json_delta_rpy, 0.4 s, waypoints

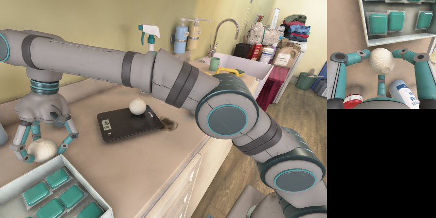R 609 434 63, -5 30 -95, 43 87 26, 65, tips 0 -43 178, 36 21 178, -36 21 178. Camera 140 429 446, 58 -61 -55, -69 -72 7

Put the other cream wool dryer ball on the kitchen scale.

{"arm": {"position": {"x": -3.4, "y": -64.5, "z": 42.1}, "rotation": {"roll": -0.3, "pitch": -0.1, "yaw": 0.1}, "grip": 0.27, "thumb": {"thumb_x": 0.0, "thumb_y": 6.7, "thumb_z": -1.4}, "index": {"index_x": -6.9, "index_y": -5.2, "index_z": -2.4}, "middle": {"middle_x": 5.2, "middle_y": -4.0, "middle_z": -2.0}}}
